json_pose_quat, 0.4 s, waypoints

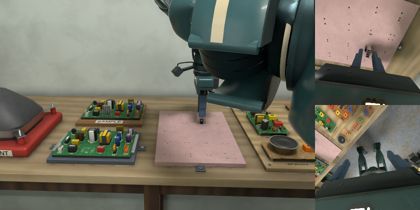R 351 -27 372, 0 0 -100, 0 -100 0, 110. L 454 442 44, 0 0 -100, 86 51 0, 28. Base. Camera -282 120 372, 78 52 -36, 55 -83 0
{"right": {"position": [0.351, -0.027, 0.372], "rotation": [0.001, -1.000, 0.000, 0.000], "gripper": 0.110}, "left": {"position": [0.454, 0.442, 0.044], "rotation": [0.001, 0.496, 0.868, 0.000], "gripper": 0.028}, "base": [0.000, 0.000, 0.000]}

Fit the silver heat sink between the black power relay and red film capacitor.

{"right": {"position": [0.351, -0.027, 0.371]}, "left": {"position": [0.454, 0.442, 0.018], "rotation": [0.002, 0.493, 0.870, 0.000]}}
